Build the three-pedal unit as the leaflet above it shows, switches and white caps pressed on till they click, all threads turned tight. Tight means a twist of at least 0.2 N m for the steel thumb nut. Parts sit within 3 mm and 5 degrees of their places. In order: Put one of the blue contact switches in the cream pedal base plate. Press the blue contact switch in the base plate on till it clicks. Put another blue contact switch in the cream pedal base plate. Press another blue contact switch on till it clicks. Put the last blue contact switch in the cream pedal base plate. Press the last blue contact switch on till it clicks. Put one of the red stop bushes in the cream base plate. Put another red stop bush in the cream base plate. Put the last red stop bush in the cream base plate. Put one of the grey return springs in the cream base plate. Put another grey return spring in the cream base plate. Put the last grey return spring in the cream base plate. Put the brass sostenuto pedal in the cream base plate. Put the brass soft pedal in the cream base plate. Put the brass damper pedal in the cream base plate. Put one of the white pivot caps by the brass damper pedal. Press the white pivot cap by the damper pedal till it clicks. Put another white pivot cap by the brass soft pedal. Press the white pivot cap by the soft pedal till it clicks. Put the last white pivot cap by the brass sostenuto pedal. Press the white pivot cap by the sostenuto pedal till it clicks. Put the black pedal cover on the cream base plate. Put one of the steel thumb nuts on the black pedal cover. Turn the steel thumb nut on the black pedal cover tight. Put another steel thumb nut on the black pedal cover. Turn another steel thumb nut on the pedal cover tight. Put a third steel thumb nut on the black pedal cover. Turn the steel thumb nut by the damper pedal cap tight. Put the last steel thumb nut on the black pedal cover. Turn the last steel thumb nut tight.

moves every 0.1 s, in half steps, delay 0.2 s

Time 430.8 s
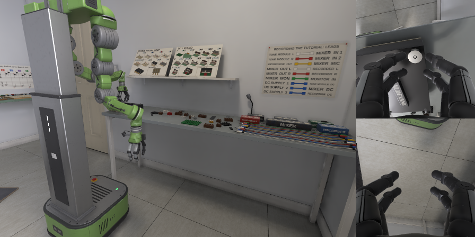C514 R443615469500600500523500597060t518462647i518538647m482538647r482462647e383534514 L365563663506600496552500586034t519525646i518475646m482475646r482524647e328506595

L497498514500388500500
L495500513500388500500
L492498513500388500500
L488498511500388500500
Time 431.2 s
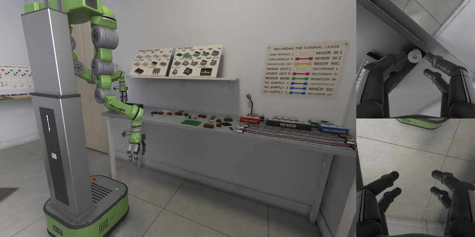C514 R443615469500600500523500597060t518462647i518538647m482538647r482462647e383534514 L365563666507600501473501596034t519525646i518475646m482475646r482525647e328508596

L487498509500390500500
L485500506500390500500
L482498502500388500500
L482498498501388502500
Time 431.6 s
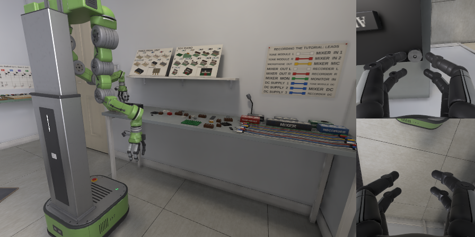C514 R443615469500600500523500597060t518462647i518538647m482538647r482462647e383534514 L363563669504600506411501545034t519525646i518475646m482475646r482525647e328510596

L483498497501390502500
L484500491500390500500
L486500490500388500500
L487500487500388500500
